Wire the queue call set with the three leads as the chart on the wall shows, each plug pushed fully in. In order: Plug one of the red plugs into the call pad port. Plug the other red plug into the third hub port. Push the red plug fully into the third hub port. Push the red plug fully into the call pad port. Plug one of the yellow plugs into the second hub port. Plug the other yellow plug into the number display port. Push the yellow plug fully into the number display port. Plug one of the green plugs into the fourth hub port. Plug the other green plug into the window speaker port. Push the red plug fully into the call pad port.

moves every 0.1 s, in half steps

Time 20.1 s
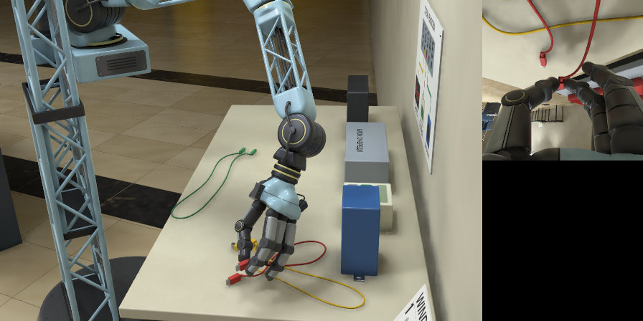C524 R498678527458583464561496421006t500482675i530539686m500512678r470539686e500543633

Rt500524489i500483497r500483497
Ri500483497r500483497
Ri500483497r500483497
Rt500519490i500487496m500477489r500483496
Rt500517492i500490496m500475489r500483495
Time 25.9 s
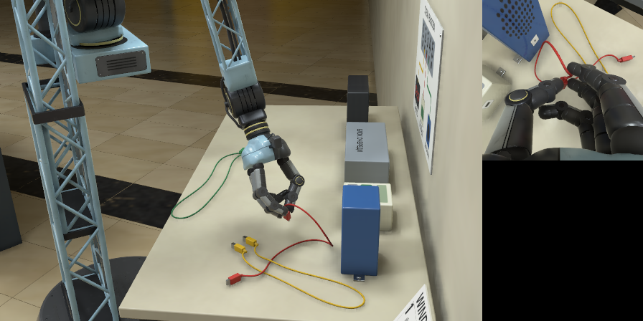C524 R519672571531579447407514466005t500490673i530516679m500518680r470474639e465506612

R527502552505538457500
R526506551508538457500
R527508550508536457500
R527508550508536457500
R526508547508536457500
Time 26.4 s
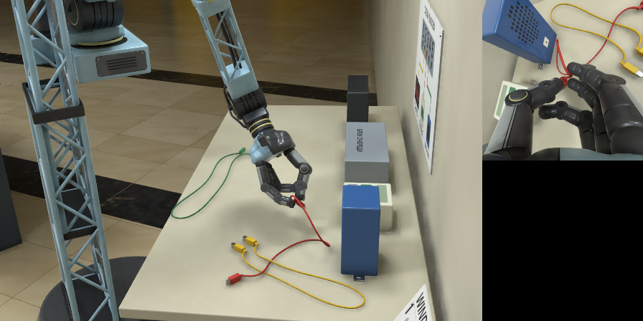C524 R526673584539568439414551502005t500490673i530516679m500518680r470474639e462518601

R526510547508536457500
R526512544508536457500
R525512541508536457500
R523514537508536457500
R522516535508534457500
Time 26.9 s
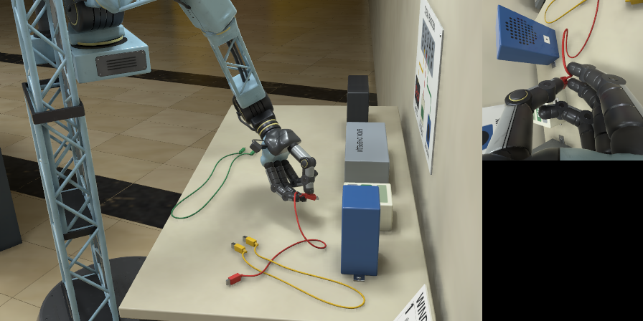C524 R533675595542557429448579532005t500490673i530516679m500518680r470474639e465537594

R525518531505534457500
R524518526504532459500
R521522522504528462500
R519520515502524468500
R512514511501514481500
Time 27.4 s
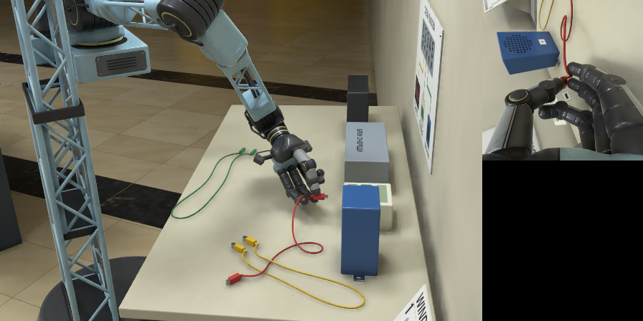C524 R538679600539546421487588545005t500490673i530516679m500518680r470474639e470558593

hold
hold
hold
R508506503
R515512506
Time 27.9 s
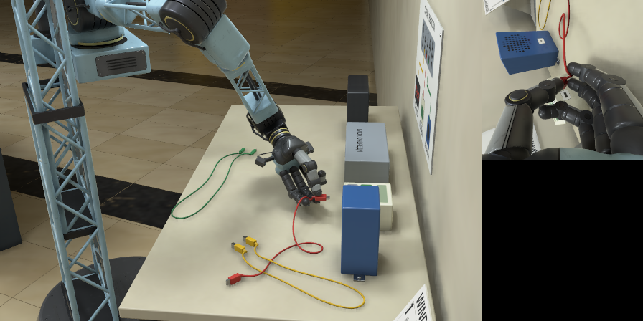C524 R540681601540546420488589545005t500490673i530516679m500518680r470474639e471561593

R526522508
R531526511497500501500
R529518507
R525508502500500500500
R517502497
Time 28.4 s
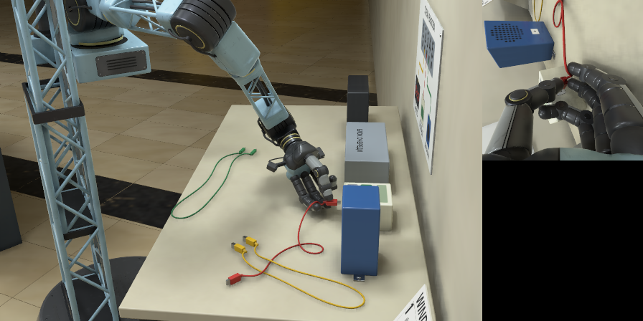C524 R547685602539545420488589544005t500490673i530516679m500518680r470474639e476566597

R513500499
R509500501
R504500501
hold
hold
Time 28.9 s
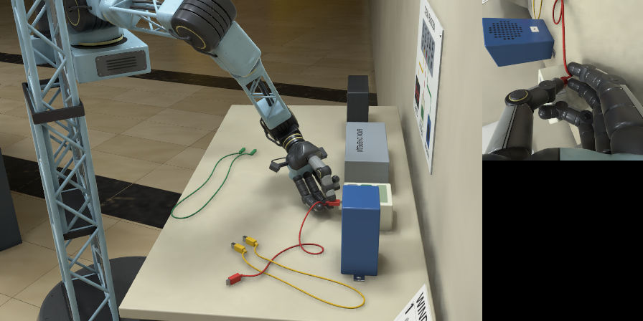C524 R548685602539545420488589544005t500490673i530516679m500519680r470474639e476566597

R507498497501496503500
R508496496501494503500
R509496494
R512498493
R513498495
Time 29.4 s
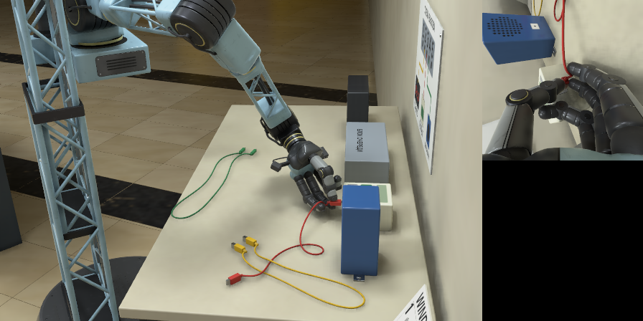C524 R549685601540546421486589544004t500493671i530516679m500520680r470474639e476565597

R512498496
R514498493
R517498492
R517496492
R514498493
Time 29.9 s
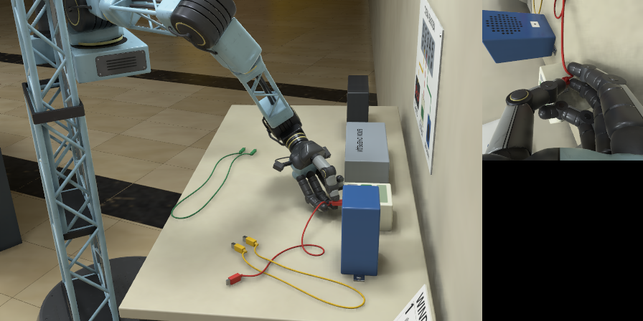C524 R551684601540546421485588544004t500494670i530516679m500521680r470474639e476565597

hold
hold
R508500498
R504500501
R503502502
R501502503
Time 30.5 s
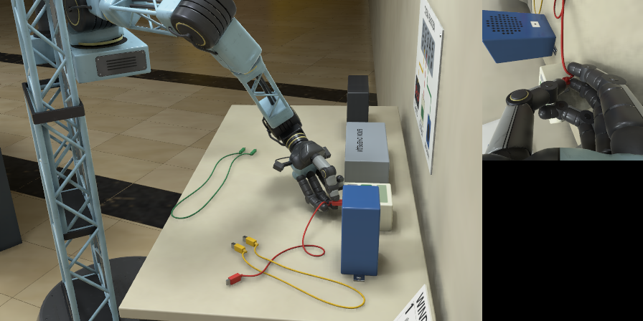C524 R551684601540546421486589544004t500494670i530516679m500521681r470474639e476565597

hold
hold
Rt500487500m500510500r500499495
Rt500488499m500509500
Rt500489497r500500495
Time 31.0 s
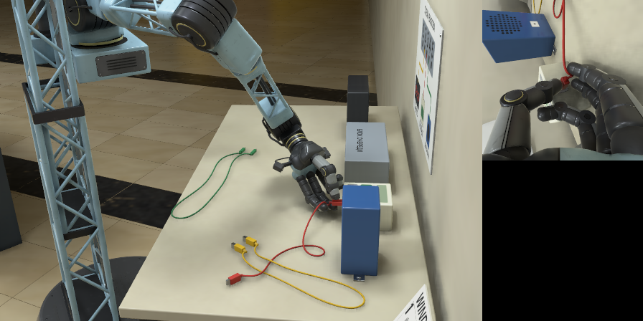C524 R551685601540546421486589544019t500486670i530516679m500528680r470473634e476565597

Rt500491501m500507499r500500495
Rt500496504m500502498r500500495
Rt500498506r500500495
Rr500500495
Rt500500503r500501495
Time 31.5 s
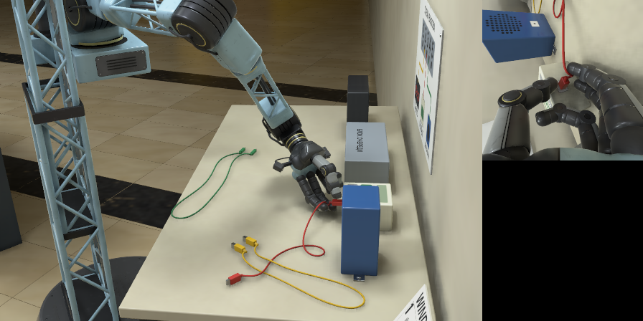C524 R551685601540546421486589544027t500480675i530516679m500531679r470474625e476565597

Rr500501495
Rr500501495
Rr500501495
hold
R502500501
R501500506
R500498514502500501500
R499494526506500502500
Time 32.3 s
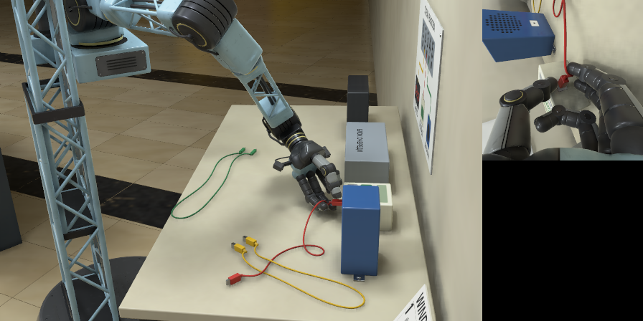C524 R551685602540546421485588544028t500480675i530515679m500531679r470475619e477565598

R496492538515500503500
R494488549527500504500
R495482550537498503500
R492482533547500503500
R491484520552500501500
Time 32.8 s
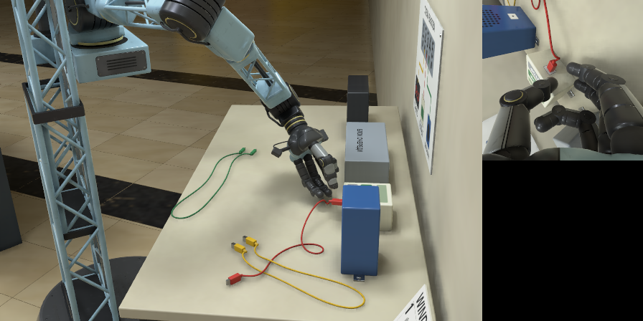C524 R550682614539567437483573566028t500480675i530515679m500531679r470475619e468558592

R492484512554502498500
R490484510555502497500
R490484510553504493500
R490486508552504491500
R493490507542504492500
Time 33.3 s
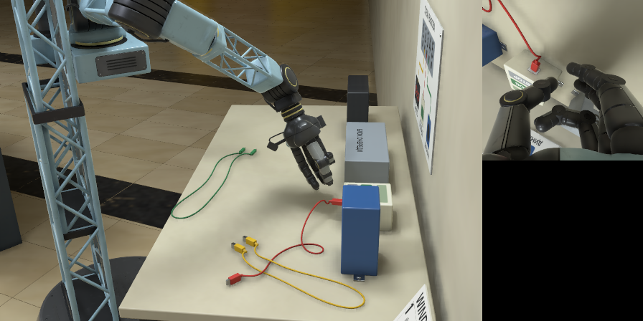C524 R547679619541587473489534593028t500480675i530515678m500531679r470475619e443554577

R495492504531504494500
R496496502518500495500
hold
hold
hold
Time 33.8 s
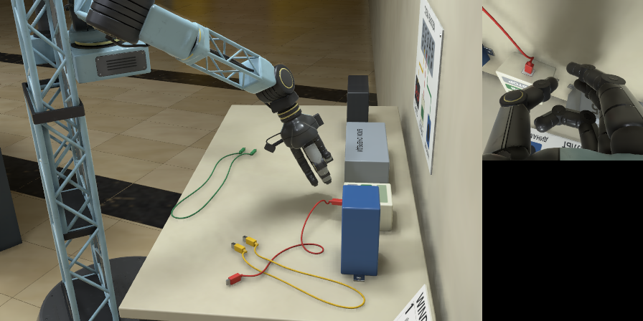C524 R547678619544588485491521597028t500480675i530515678m500531679r470475619e435555574

R494488494491486503500t500498500i500541507m500497499r500512528
R490478486479470505500i500610478m500494499r500572563
R486476481476460508500r500646533
R483480479476456508500m500495500r500635504
R480482472476452508500m500496500
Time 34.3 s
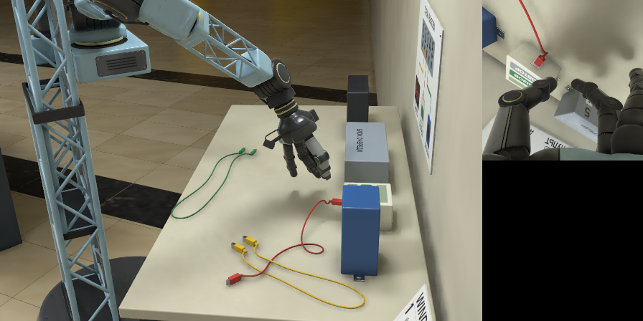C524 R544673615544588483463535586024t500478675i530619661m500525678r470599674e436542577

R478484468478450507500m500496500
R475486466483448508500t500501500i500501499m500498500
R471488461485446504500t500506498i500497503m500492497r500498502
R467488456489444502500t500500501i500501500m500498500r500501499
R464490454493444500500t500503499i500499501m500495499r500499501
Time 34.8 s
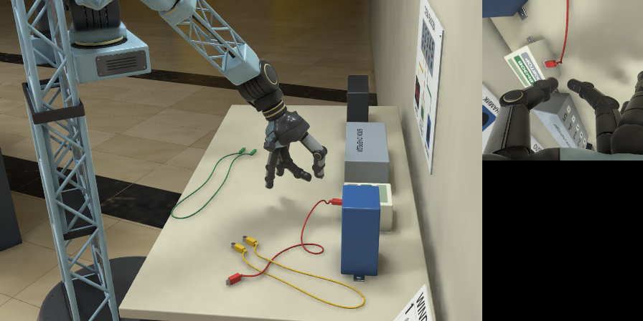C524 R536670606547588491426545550014t500481675i530623658m500518676r470624658e432523582

R463492448495444497500t500497501i500501499m500502502r500501499
R462494445496444495500i500501499r500502498
R460494441498446492500
R460496441498446489500
R455500438497446486500r500503497
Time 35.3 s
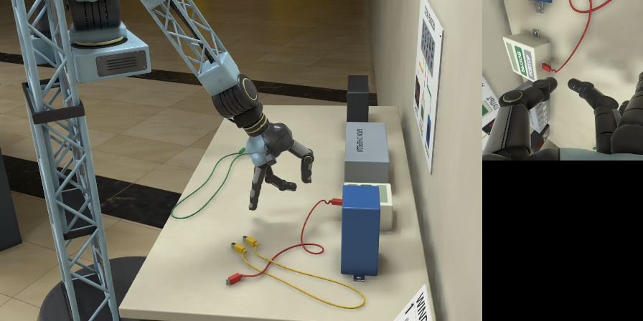C524 R526668591552585513414551504018t500478676i530624657m500520678r470622659e428512586

R455500438495446487500
R457502439491446489500
R459502443488446492500
R462504445486446500500
R467504449483448508500
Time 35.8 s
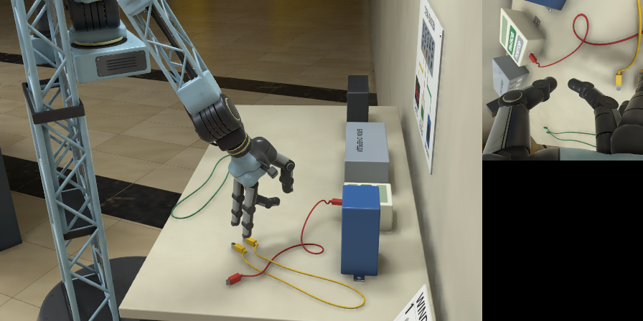C524 R514668575546583531429556457018t500478676i530625657m500520678r470622659e424515583

R474504453478450514500
R474504456478452519500
R475504459475454522500
R478504461473456525500
R482504466471456529500
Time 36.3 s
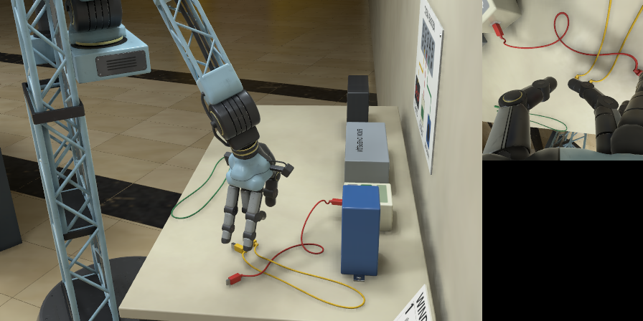C524 R506669563517595527450532420019t500478676i530625657m500520678r470622659e442512592

R484506467471456529500r500504496e584492554
R482506469471456529500
R481508468471458529500
R486508471474456528500
R486510471475456529500
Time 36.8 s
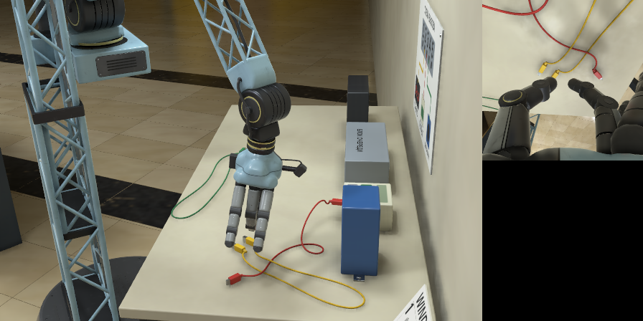C524 R499671554486599503484501401019t500478676i530625657m500520678r470622659e462512605

R484512470477454530500
R487514472480454530500
R489516473483452529500
R488520475485452529500e558534542
R491522477491452528500e549538531
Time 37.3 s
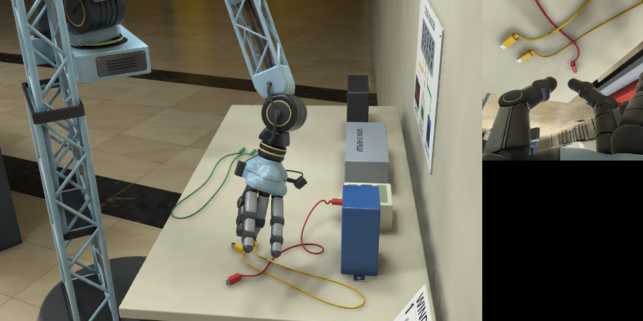C524 R494674544464590477530487405019t500478676i530625657m500520678r470622659e480519617

R495524479496454527500
R498528482500458524500
R500528486504466519500
R502518494502480511500
hold
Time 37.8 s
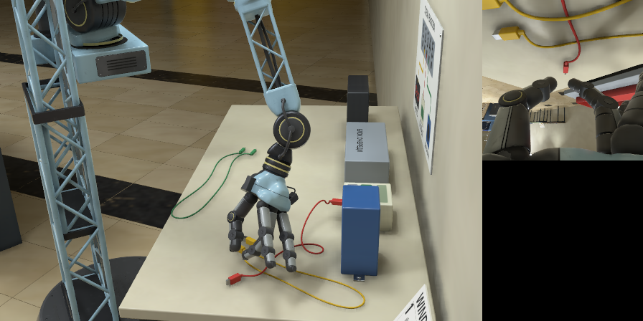C524 R493680539457583464561497421019t500478676i530625657m500520678r470622659e487528619

hold
hold
R497512491
R492526483
R490536479
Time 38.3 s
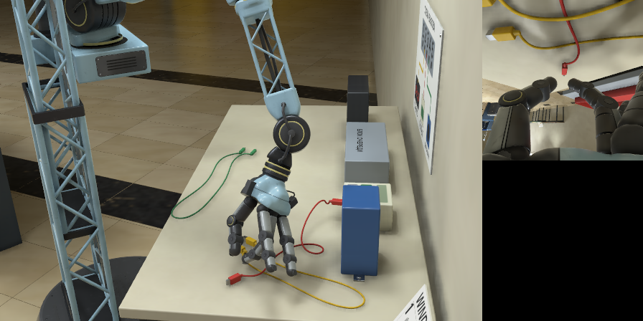C524 R493683538457583464561497421019t500478676i530625657m500520678r470622659e487531618

R491540482
R495536489
R498530496
R500522500
R502514501
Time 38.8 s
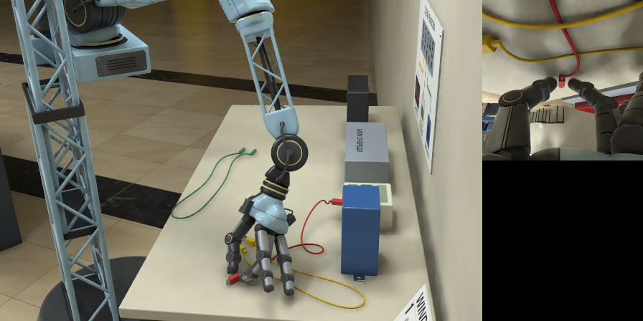C524 R491692535457583464561497421019t500478676i530625657m500520678r470622659e488539616

R502506501
R500504500
hold
hold
Rt500503500m500496500r500503497
Rt500504500m500494500
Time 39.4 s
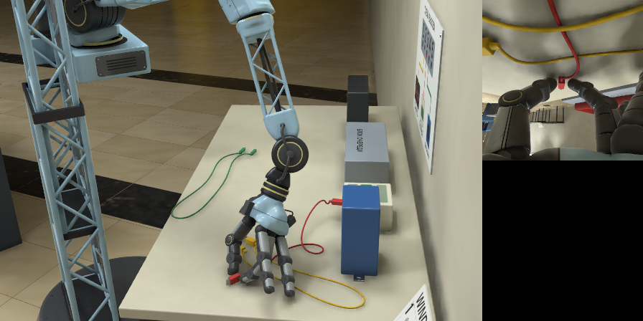C524 R492692535457583464561497421017t500478676i530625657m500518678r470622660e488540616

hold
Rt500505500m500494500r500503497
Rt500505500m500494500
Rt500501500m500499499
Rt500510496i500497503m500484492r500502498
Rt500520491i500493506m500470483r500499501
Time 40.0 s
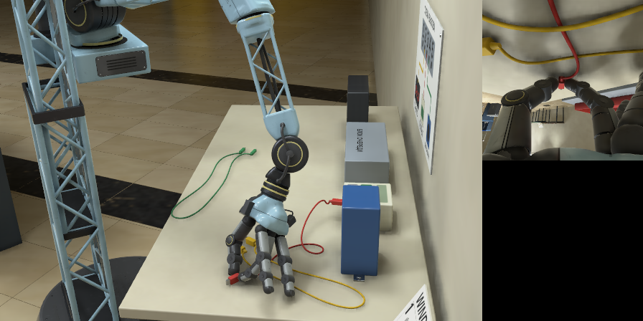C524 R492692535457583464561497421008t500481676i530624657m500512678r470620661e488540616

Rt500527486m500460475r500495504
Ri500492506m500462476r500493505
R500498500i500492506m500462476r500492506
R500492500i500492506r500492505
R500480500t500523489i500492505m500464479r500492505
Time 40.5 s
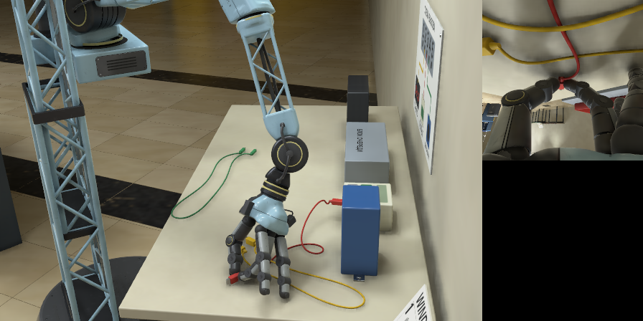C524 R492692535457583464561497421005t500483675i530612667m500511677r470611668e488539616

R500468500t500518492i500492505m500471485r500492505
R500458500t500513495i500492505m500479490r500492505e487464501
R499454502t500511496i500492505m500482492r500492504
R500454500i500492504r500496502
R500462500i500496502r500498501
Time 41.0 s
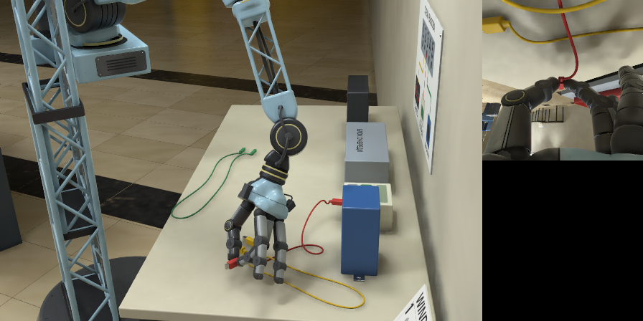C524 R492681535458583463561496421006t500482675i530600674m500512678r470599675e486530617

R500474500i500498501r500498501
Ri500498501
hold
hold
hold
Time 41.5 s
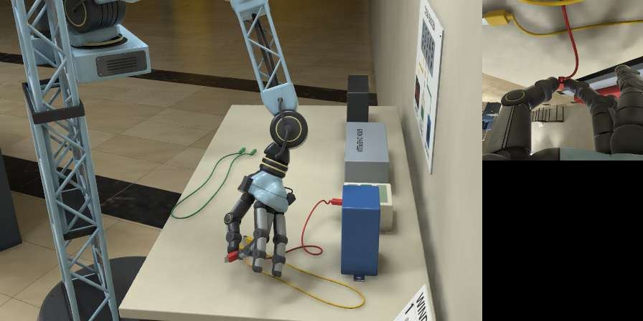C524 R492678535458583464561497421006t500482675i530597676m500512678r470597676e485528618

hold
Ri500500499r500500499
Ri500493503r500493503
Ri500483507r500483507
Ri500483506r500483506
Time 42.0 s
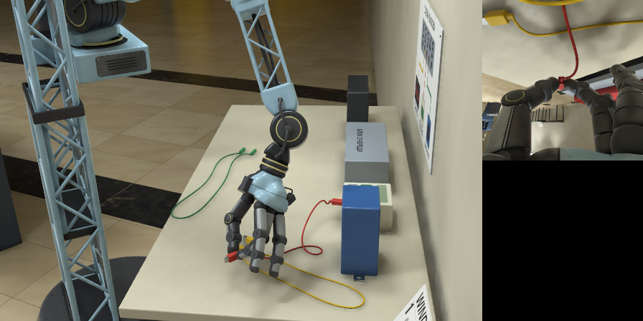C524 R492678535458583464561497421006t500482675i530586680m500512678r470586680e485528618

Ri500482505r500482506
Ri500482504r500482504
Ri500482503r500482504
Ri500482503r500482503
Ri500482502r500482502
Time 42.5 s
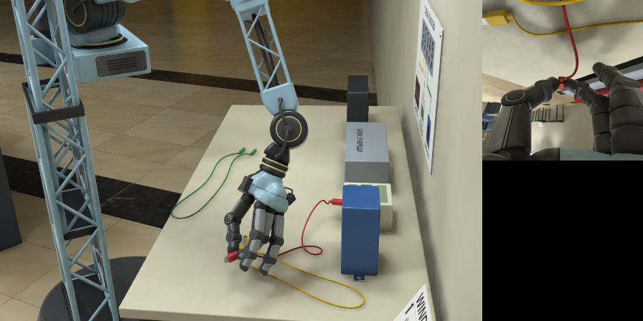C524 R492678535458583464561497421006t500482675i530559686m500512678r470559687e485528618

Ri500482501r500482501
Ri500482500r500482500
Ri500482499r500482499
Rt500511498i500507498r500507498
Rt500524489i500485498r500489498
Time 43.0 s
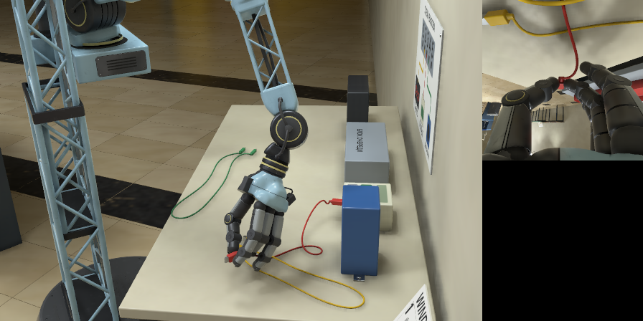C524 R492678535458583464561497421006t500482676i530541686m500512678r470542686e485528618

Ri500485497r500482497
Rm500480491r500482498
Rt500519490i500490497m500476489r500483496
Rt500517492i500492497r500483495
Ri500493497r500483495
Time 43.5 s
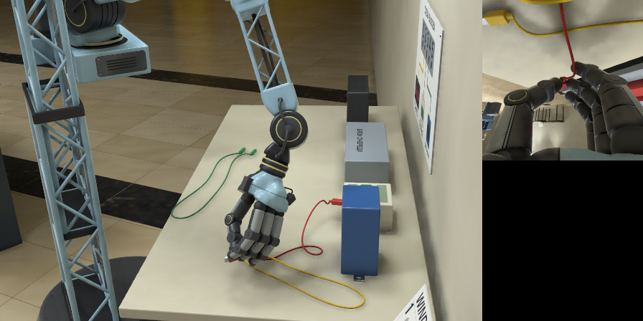C524 R492678535458583464561497421005t500487674i530521682m500516679r470513681e485528618

Ri500493497r500484494
Ri500494497r500484493
Rr500485492
hold
hold
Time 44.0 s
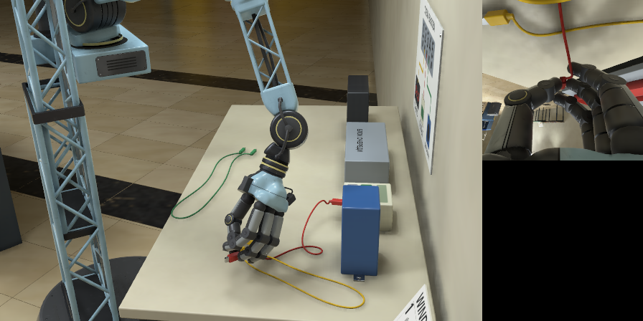C524 R492678535458583464561497421006t500487674i530516679m500516679r470492671e485528618

hold
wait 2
Rt500521489r500499497
Rt500523488r500491493
Rr500491493
Rt500521488m500474488r500492493
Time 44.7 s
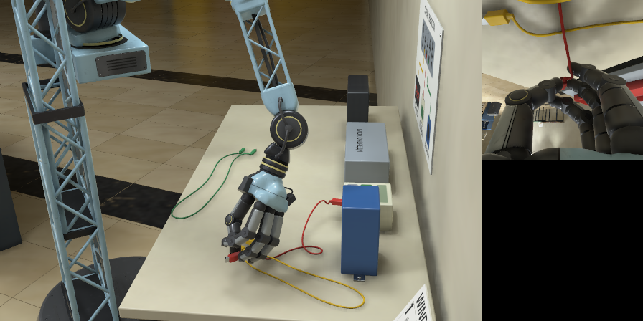C524 R492678535458583464561497421005t500489674i530516679m500518679r470484664e485528618

Rm500473488r500495494
Rr500497495
Rr500497495
hold
hold
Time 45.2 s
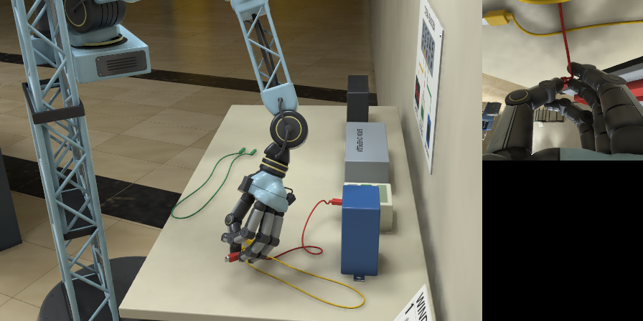C524 R492678535458583464561497421005t500490673i530516679m500518679r470479656e485528618

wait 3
Rr500501497
Rr500498495
Rr500498495
Rr500497494
Rr500498494
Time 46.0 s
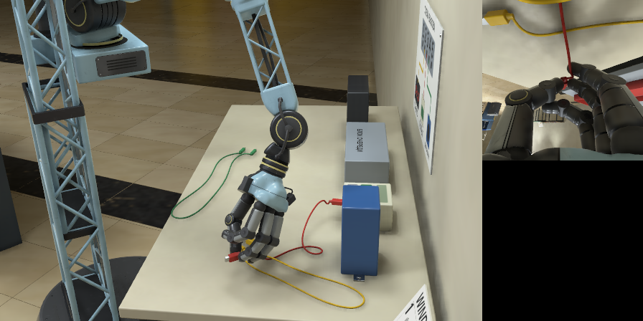C524 R492678535458583464561497421005t500490673i530516679m500518679r470476649e485528618

Rr500498495
Rr500499495
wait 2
R508492517504492501500
R515484535508480503500
R523478555513468506500
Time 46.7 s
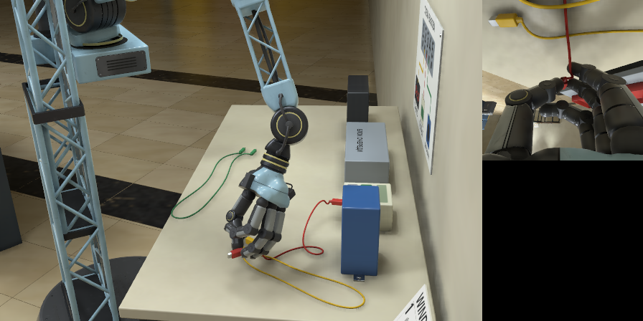C524 R493676538459584463567499425005t500490673i530516679m500518679r470475643e485525620

R528476570518462510500
R532478575519458511500e493454524
R532482577518456512500e493460524
R531488579517456514500
R531494579516456516500
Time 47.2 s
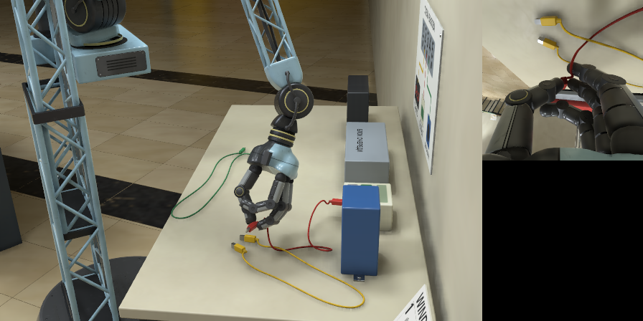C524 R502671559466586462589517459005t500490673i530516679m500518679r470475643e484513628

R531496579515456517500
R530498581512456518500
R530498581511456519500
R532498582510456521500
R533498580507456522500e521496543
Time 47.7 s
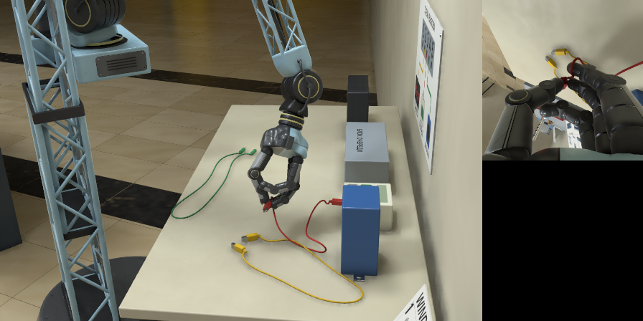C524 R511671581468584457593536502005t500490673i530516679m500518679r470475643e489510639

R532500582504456522500e524498547
R530500583503456521500
R531500586502456523500
R532498585499456523500
R532498585495456521500
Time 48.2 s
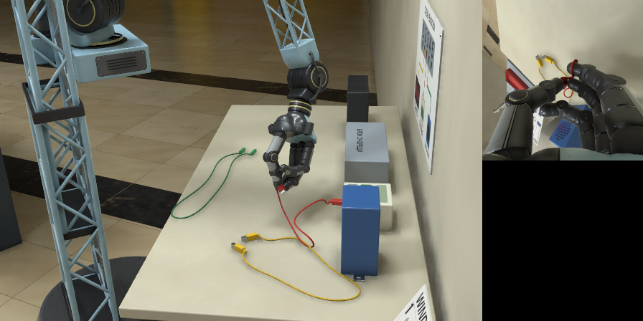C524 R520670603471579445574554539005t500490673i530515679m500518679r470475643e497510655

R531498586493456522500e528510580
R531498586490456522500e527514578
R531500586489456519500
R531500586488456518500
R532500589484456516500
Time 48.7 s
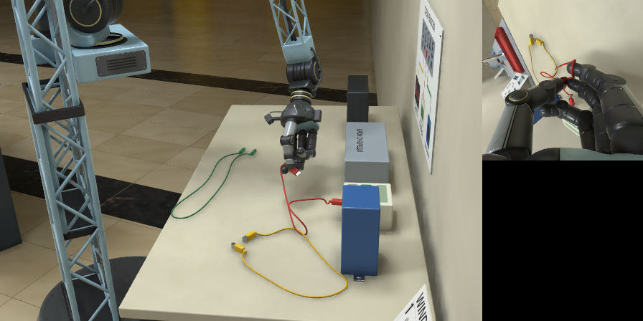C524 R529670626484569429541570558005t500490673i530515679m500518679r470475643e503513678

R532500589483456515500
R532502589481456514500e514528601
R534506586479454513500e512534597
R541512586477454509500e510544599
R545518586477456506500
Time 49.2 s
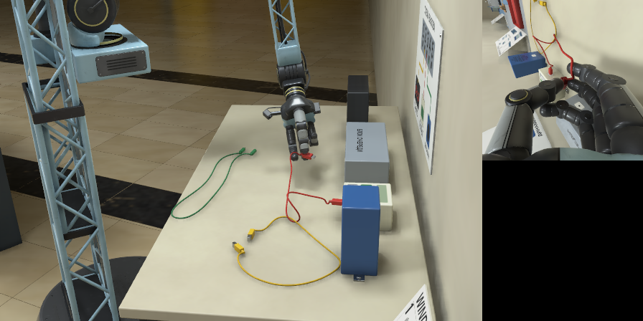C524 R539671650509554416507584554005t500490673i530515679m500518679r470475643e507522705

R550524582478456504500
R552528576480458501500
R547526563482466498500
R535520545487474498500
R519510522493486500500
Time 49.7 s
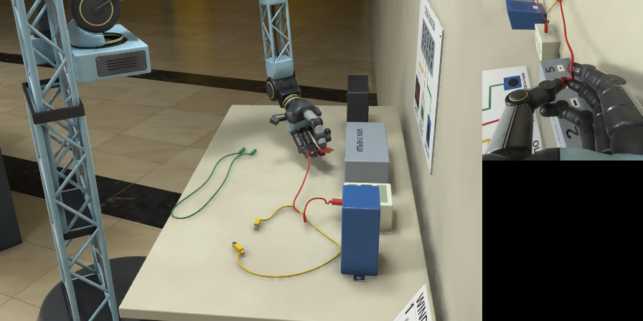C524 R552677669537539416489592538005t500490673i530515679m500518679r470475643e508536728

Re502508501
hold
R498502499501498498500
R500500500
hold
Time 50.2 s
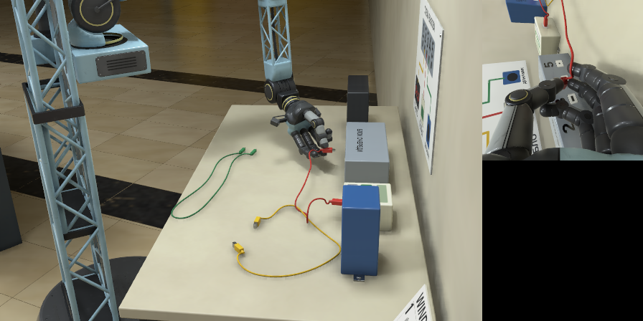C524 R553677670540538417489592537005t500490673i530515679m500518679r470475643e508537728

hold
hold
R498500499
hold
R499500497
hold
